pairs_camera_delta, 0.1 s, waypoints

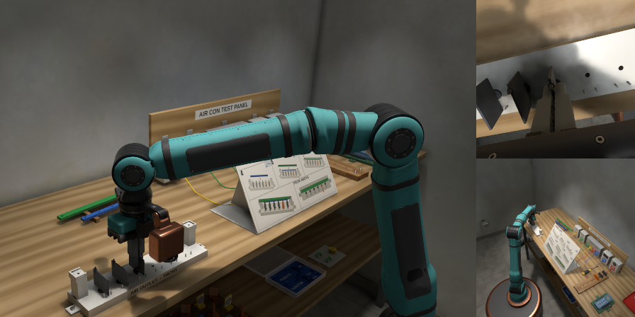R -227 226 1017, -6 93 36, 67 -23 70, 2. Base. Camera 649, 6 -93 -36

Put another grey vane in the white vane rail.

position x=-1 y=+6 z=+2 rotation rx=-0.1 ry=-0.1 rz=+0.1 grip=-2 | base forward=+0 left=+0 turn_left=+0.0
